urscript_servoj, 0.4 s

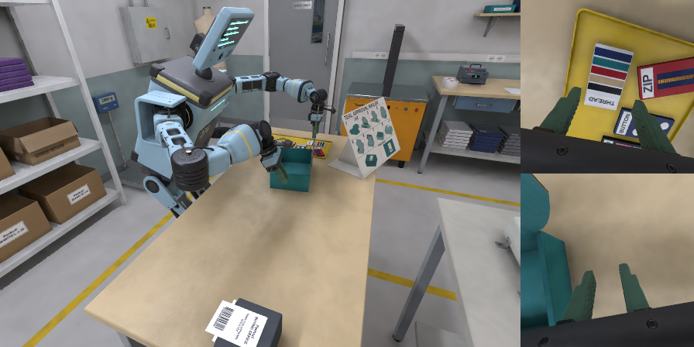R joints 109 56 -85 128 -122 82 -107, 498 -224 114, 47 1 -88, 1 -100 -1, 30. L joints 117 48 -98 79 -88 82 -157, 589 350 71, 0 -2 -100, -13 -99 1, 64. Torso joints 394. Base. Camera 609 -1078 650, -20 84 -51, 97 22 -2
servoj([1.8972, 0.9691, -1.4822, 2.2274, -2.1260, 1.4302, -1.8637]) # right
rq_move(184) # right
servoj([2.0503, 0.8418, -1.7047, 1.3704, -1.5351, 1.4239, -2.7418]) # left
rq_move(107) # left
set_torso([0.394])
set_base([0.000, 0.000, 0.0000])

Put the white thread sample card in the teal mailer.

servoj([1.8968, 0.9687, -1.4823, 2.2263, -2.1260, 1.4298, -1.8641]) # right
servoj([2.0255, 0.8369, -1.7078, 1.3609, -1.5444, 1.4002, -2.7414]) # left
set_base([0.000, 0.000, -0.0001])
